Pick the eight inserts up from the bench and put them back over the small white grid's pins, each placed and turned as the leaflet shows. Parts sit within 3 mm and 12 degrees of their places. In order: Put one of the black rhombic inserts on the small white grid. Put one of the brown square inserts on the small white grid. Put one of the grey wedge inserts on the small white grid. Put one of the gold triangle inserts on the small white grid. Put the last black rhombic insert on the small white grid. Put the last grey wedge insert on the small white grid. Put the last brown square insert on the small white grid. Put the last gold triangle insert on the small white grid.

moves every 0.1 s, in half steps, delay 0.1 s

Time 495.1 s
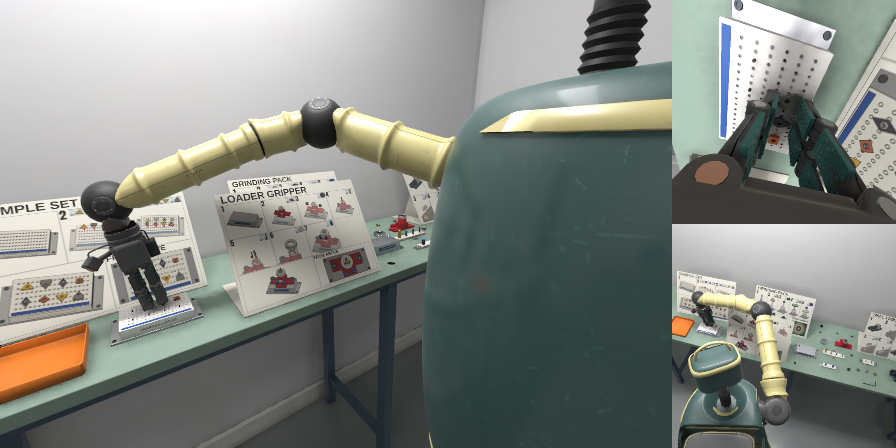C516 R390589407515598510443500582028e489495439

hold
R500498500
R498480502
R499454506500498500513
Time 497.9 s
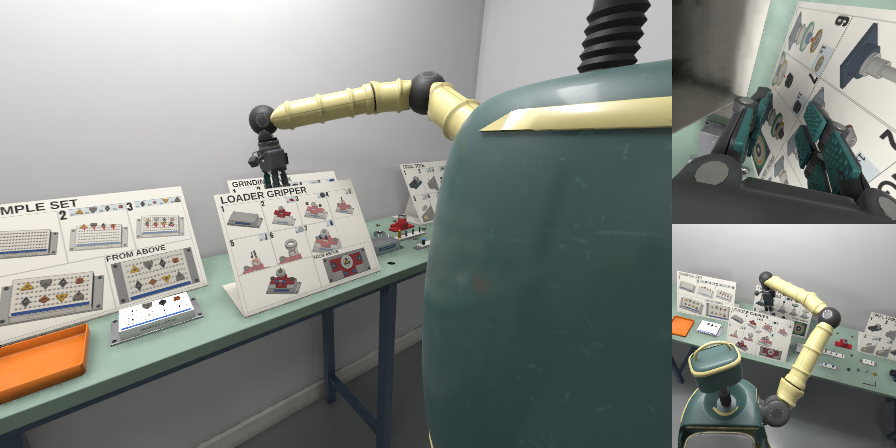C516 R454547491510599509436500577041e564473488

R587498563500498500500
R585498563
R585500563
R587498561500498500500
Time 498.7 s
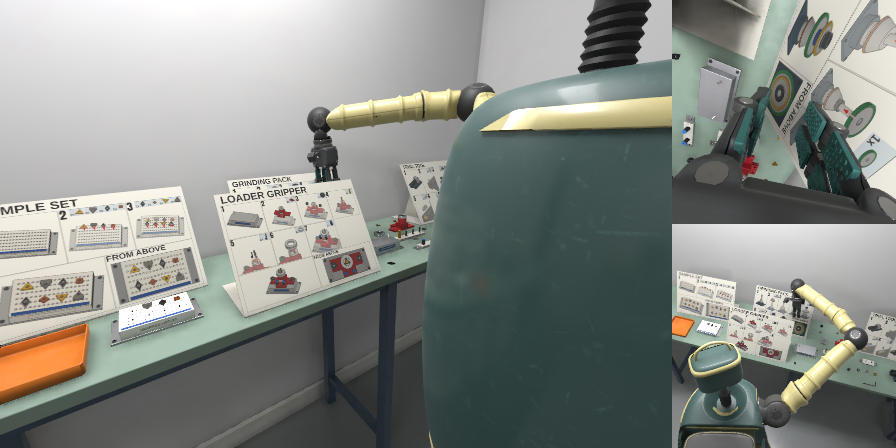C516 R492547518508599508434500575041e603480496

R589498560
R588498558500498500500
R590500558
R590500556500498500500
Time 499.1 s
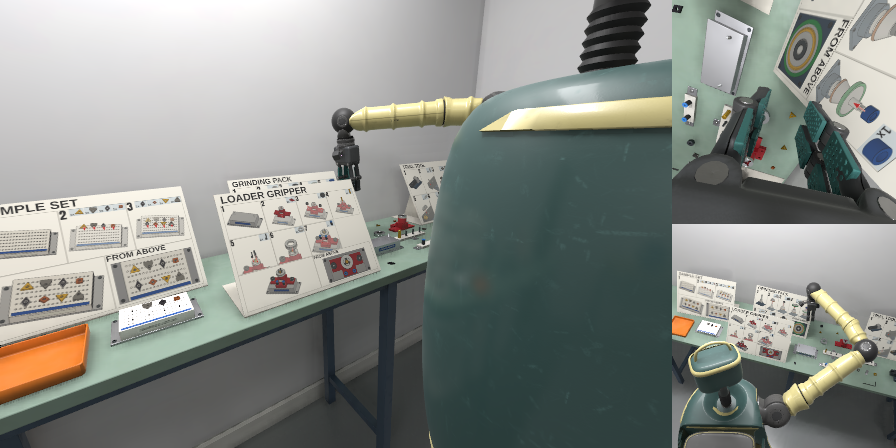C516 R515547532508599507433500574041e625488496

R590500554
R586504555500498500500
R558526558
R524550563
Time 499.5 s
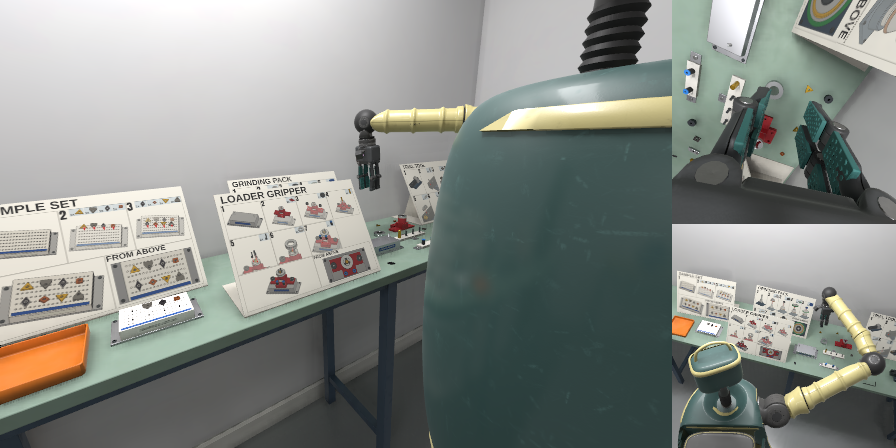C516 R532550545507600507432500573041e638495495

R489572559500498498500
R469584551
R463590542502498500500
R466590537
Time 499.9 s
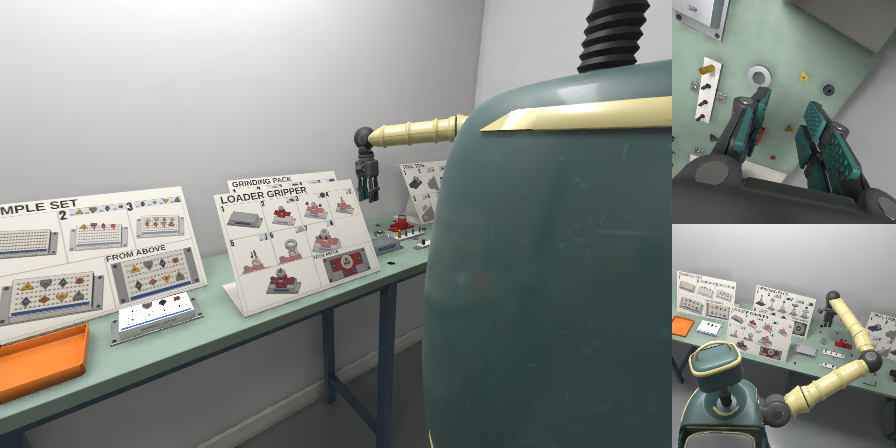C516 R529565556508600506431501572041e632497497

R475582529
R482570522
R486552511
R491536504
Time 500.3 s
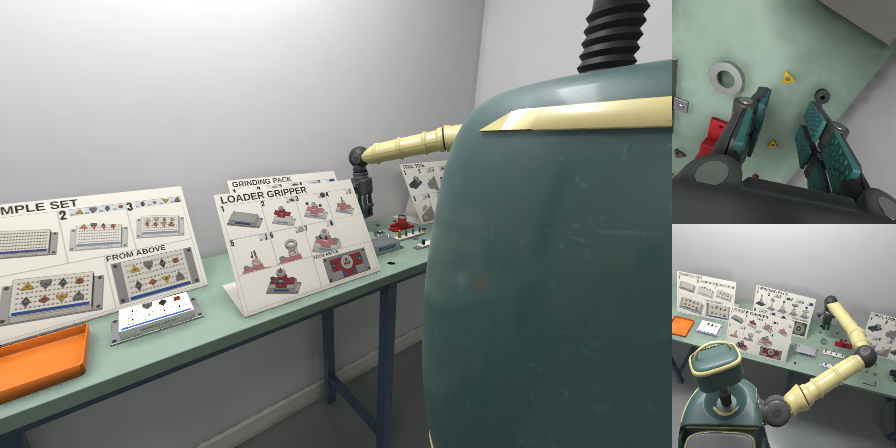C516 R525583562508600506431501572041e623502501

R496518499
hold
hold
hold
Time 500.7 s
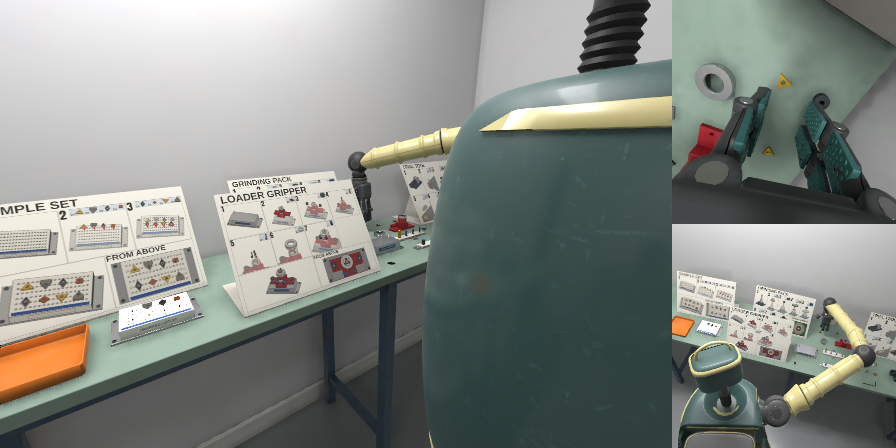C516 R524585562507600507431500572041e622502501

hold
hold
R497498496e502508502
hold
R500498498
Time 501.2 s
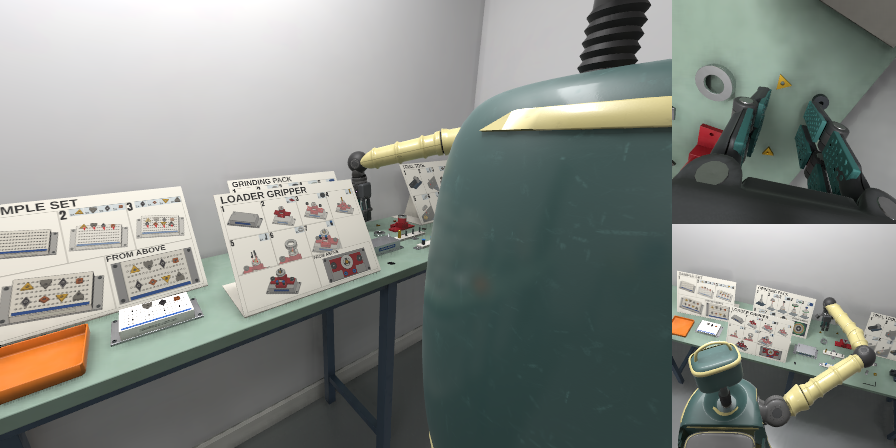C516 R524585562507599507431500572041e622503501

hold
hold
R500530492500498500494
R502558487500494500500
R502556491
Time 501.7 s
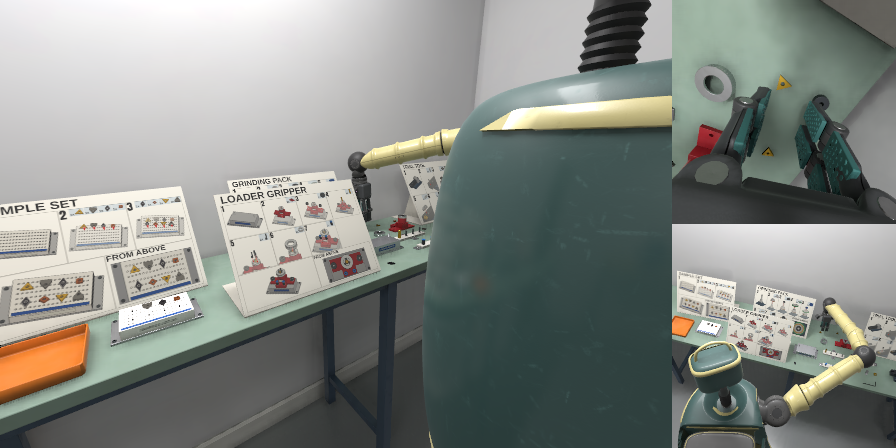C516 R524589561507600507430500571041e622505502

R501532496
R499518496
R500510498
R500506498
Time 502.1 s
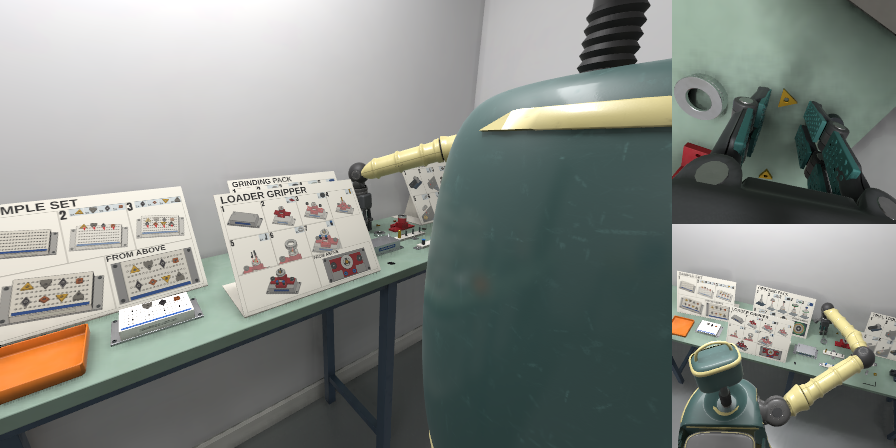C516 R524596560507600507429500570041e622507502

hold
hold
R500502500500500500490
R500502500500500500490
